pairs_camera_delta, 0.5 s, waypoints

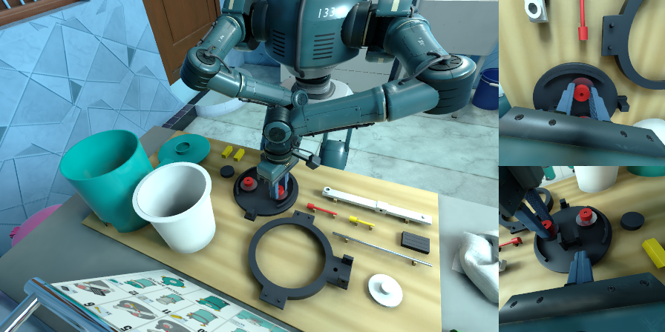R 68 -5 784, -35 94 -4, -86 -30 42, 0. L 79 64 697, 8 72 69, -66 56 -51, 28. Base. Camera 583, -9 -71 -70

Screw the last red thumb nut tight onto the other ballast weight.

R: position x=-1 y=+3 z=+4 rotation rx=+0.8 ry=+0.1 rz=-0.5 grip=+1 | L: position x=-1 y=+1 z=+0 rotation rx=+1.4 ry=+11.8 rz=+11.5 grip=-27 | base forward=+0 left=+0 turn_left=+0.0
